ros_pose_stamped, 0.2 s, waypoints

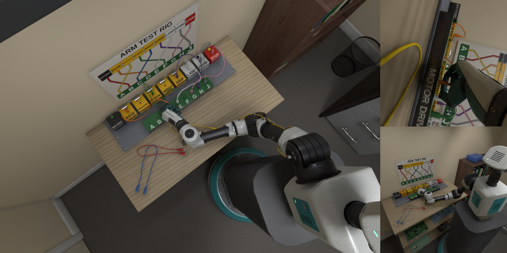R 382 -574 54, -28 -85 -44, 92 -36 12, 1, tips 16 36 106, 19 57 108, 7 45 63, -10 43 56, -22 42 51. Base. Camera 391 -245 1096, -7 -18 -98, -95 30 1
pose: {position: {x: 0.3820, y: -0.5743, z: 0.0542}, orientation: {x: 0.719, y: 0.453, z: -0.406, w: 0.336}}
gripper: {position: 0.0005}
thumb: {thumb_x: 0.0159, thumb_y: 0.0355, thumb_z: 0.1058}
index: {index_x: 0.0186, index_y: 0.0568, index_z: 0.1081}
middle: {middle_x: 0.0067, middle_y: 0.0453, middle_z: 0.0627}
ring: {ring_x: -0.0099, ring_y: 0.0431, ring_z: 0.0557}
little: {little_x: -0.0218, little_y: 0.0417, little_z: 0.0509}
base: {forward: 0.0000, left: 0.0000, turn_left: 0.000}

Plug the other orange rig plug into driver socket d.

pose: {position: {x: 0.3799, y: -0.5746, z: 0.0494}, orientation: {x: 0.718, y: 0.457, z: -0.412, w: 0.326}}
gripper: {position: 0.0000}
thumb: {thumb_x: 0.0211, thumb_y: 0.0550, thumb_z: 0.0940}
index: {index_x: 0.0226, index_y: 0.0371, index_z: 0.0946}
middle: {middle_x: 0.0067, middle_y: 0.0445, middle_z: 0.0624}
ring: {ring_x: -0.0101, ring_y: 0.0434, ring_z: 0.0554}
little: {little_x: -0.0214, little_y: 0.0417, little_z: 0.0510}
